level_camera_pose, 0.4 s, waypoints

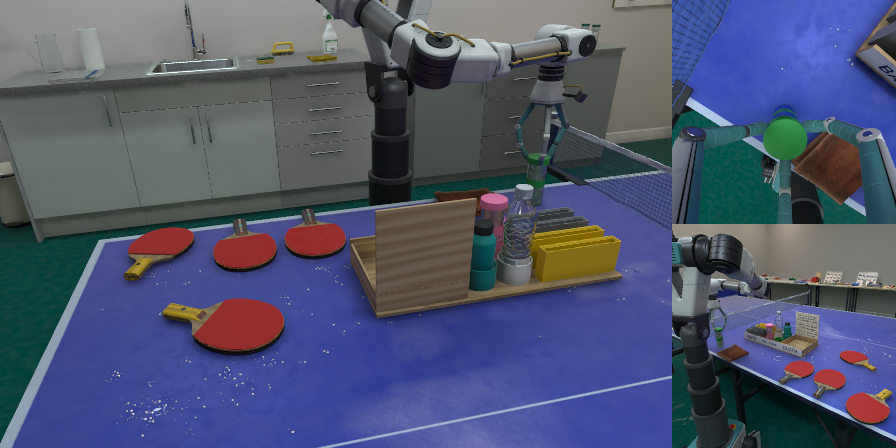R 523 446 1266, 0 100 -1, -96 0 -29, 48, tips 0 -29 198, 27 16 199, -26 17 198. Base. Camera 576, -2 44 90, 100 4 0
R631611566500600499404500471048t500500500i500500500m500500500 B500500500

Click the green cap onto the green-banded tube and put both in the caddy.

R631615566500600499404500471033t500537487i450469475m547471477
